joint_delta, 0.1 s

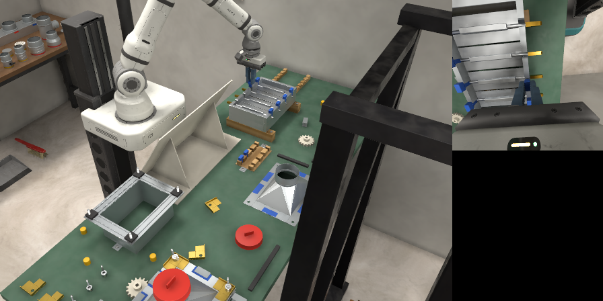R joints -53 25 110 0 46 141, 355 393 144, 0 0 -100, -100 -4 0, 11. Torso joints 532. Base. Camera 1162 -929 1051, -44 63 -64, 82 57 -1

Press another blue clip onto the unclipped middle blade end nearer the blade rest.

R500511506500483500489 B500500500
